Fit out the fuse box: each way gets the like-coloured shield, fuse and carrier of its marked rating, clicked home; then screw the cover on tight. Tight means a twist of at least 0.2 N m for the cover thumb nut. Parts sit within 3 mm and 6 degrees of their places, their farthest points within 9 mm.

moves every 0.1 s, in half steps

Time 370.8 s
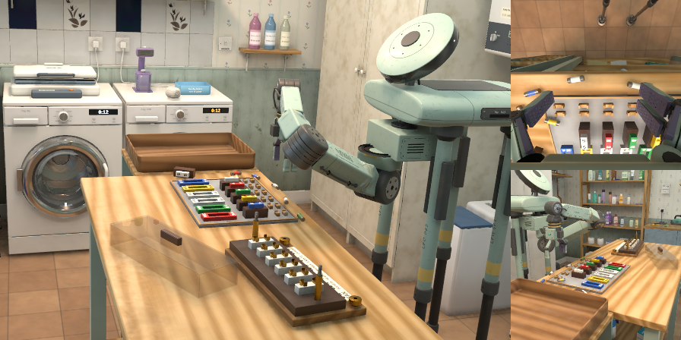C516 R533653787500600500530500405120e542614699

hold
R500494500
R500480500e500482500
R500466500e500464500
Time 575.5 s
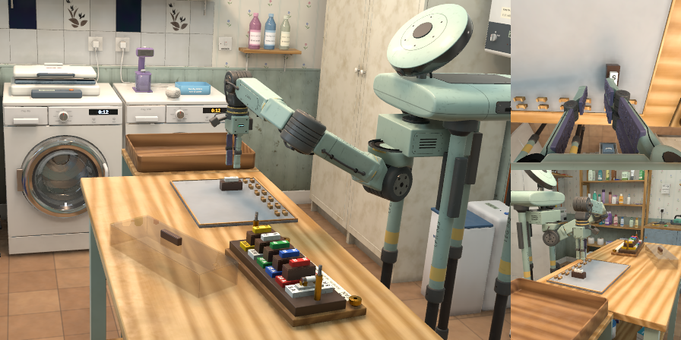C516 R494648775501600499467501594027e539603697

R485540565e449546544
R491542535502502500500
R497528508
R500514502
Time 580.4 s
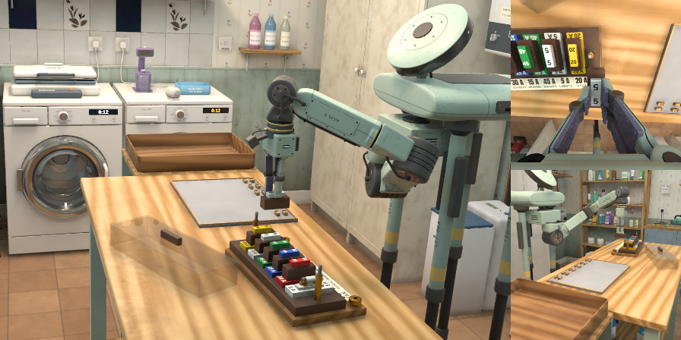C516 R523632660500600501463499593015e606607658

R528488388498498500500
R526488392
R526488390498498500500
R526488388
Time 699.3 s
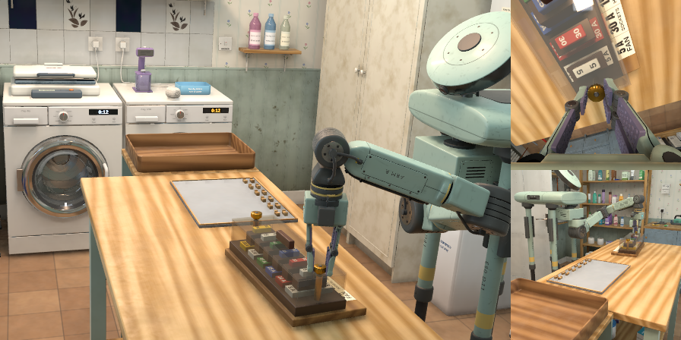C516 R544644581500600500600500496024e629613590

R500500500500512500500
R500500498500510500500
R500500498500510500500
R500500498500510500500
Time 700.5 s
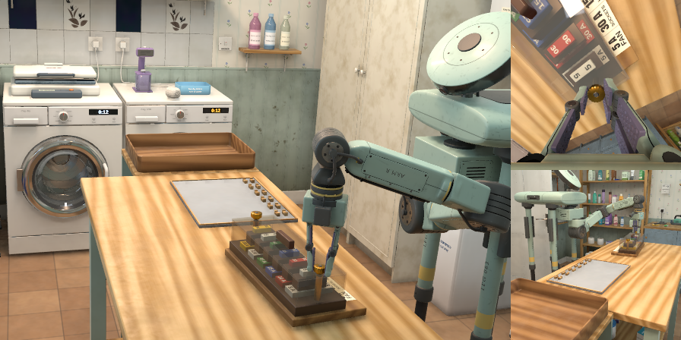C516 R544644582500600500597500476024e629612591

R500500498498526500500
R500500498500528500500
R498500496500528500500
R498500496500526500500
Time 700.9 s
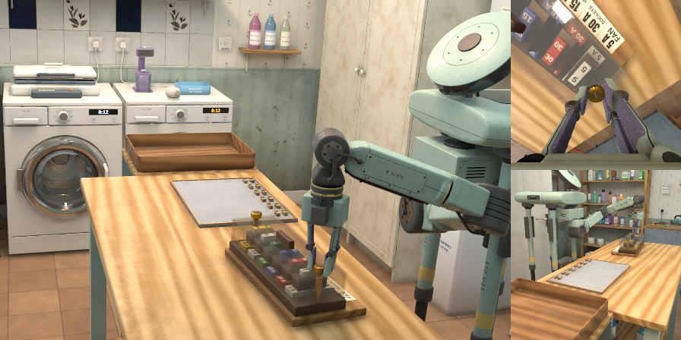C516 R545644582501600500592500460024e629613590

R498500496498528500500
R498500496498528500500
R498500496498522502500
R500500500500496500500
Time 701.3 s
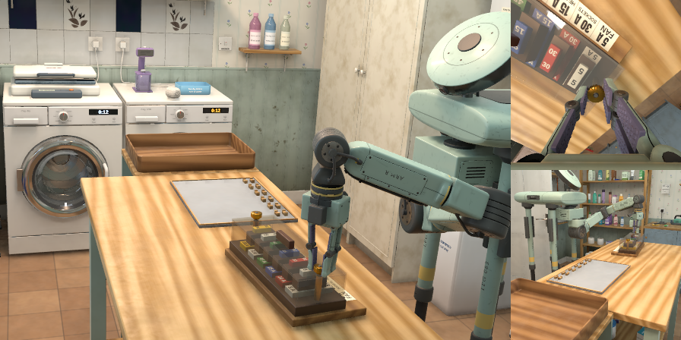C516 R545644582500600500586500448024e629614589

hold
hold
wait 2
R500500498500498500513
hold
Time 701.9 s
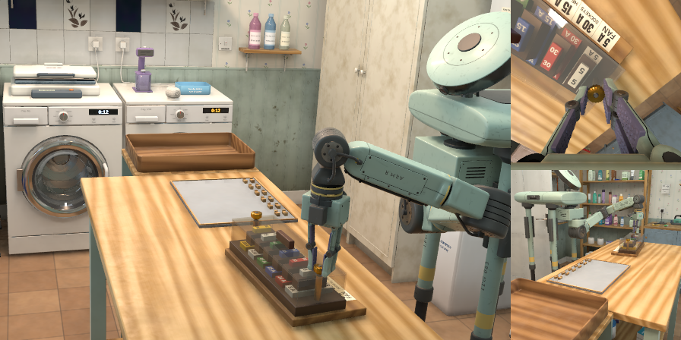C516 R545644582501600500587500451025e629614589

hold
hold
R500498502
R500486502
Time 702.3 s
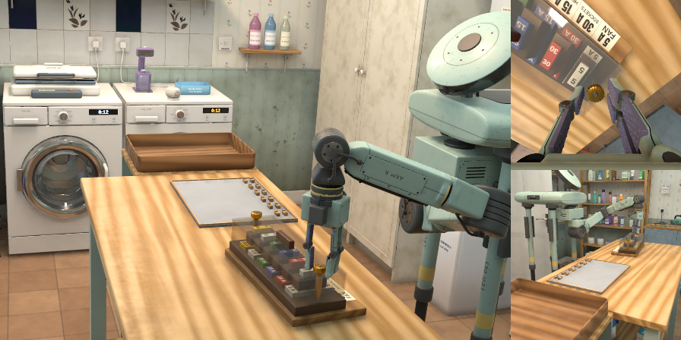C516 R545644582501600500588500452037e629614590

R500472502
R504452506
R513442515500500500523
R531454538
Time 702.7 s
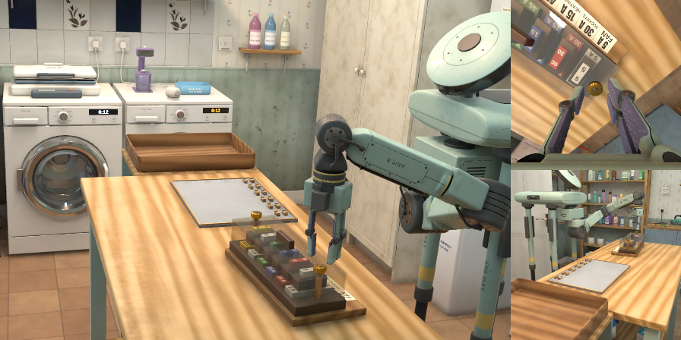C516 R546636583500600500588500452039e628610591

R551478560
R566492579
R571496585
R568496583e566494519
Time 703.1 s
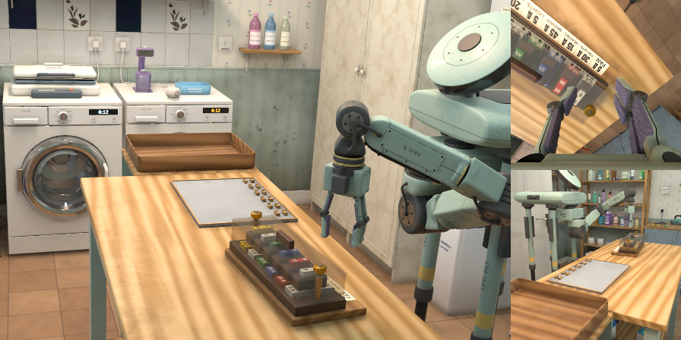C516 R558632598500600500588500452060e640609594

R564496575
R550498558
R533500540
R513502519
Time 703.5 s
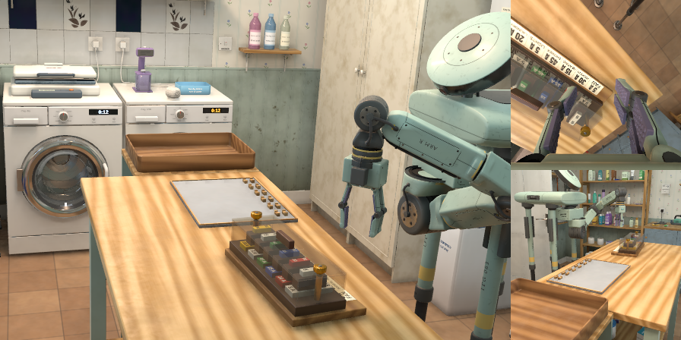C516 R568632610500600500588500452060e649608597

R504500506
hold
hold
hold
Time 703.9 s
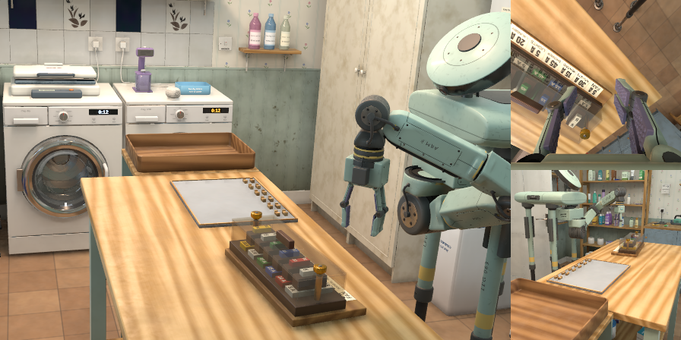C516 R568632611501600500588500452060e649608597

hold
hold
hold
hold
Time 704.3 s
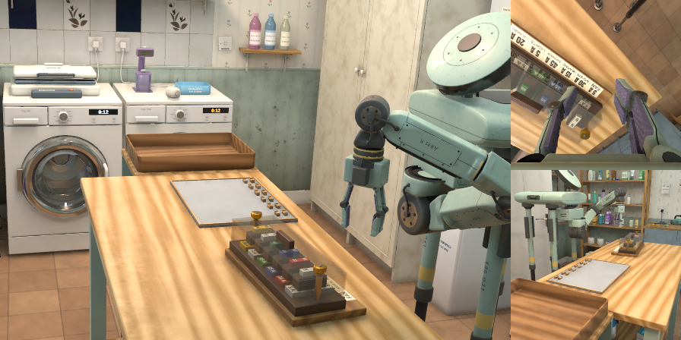C516 R568632611501600500588500452060e649608597

hold
hold
hold
hold
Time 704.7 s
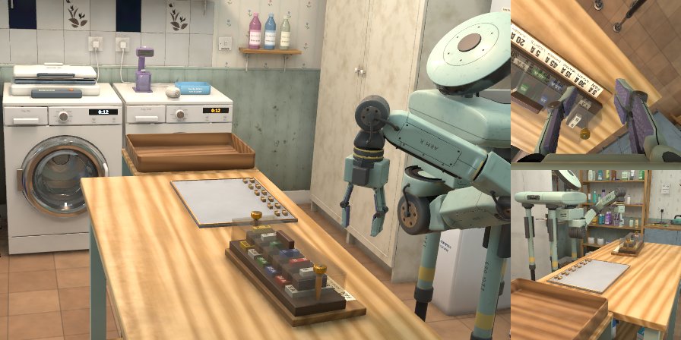C516 R568632611501600500588500452060e649608597

done
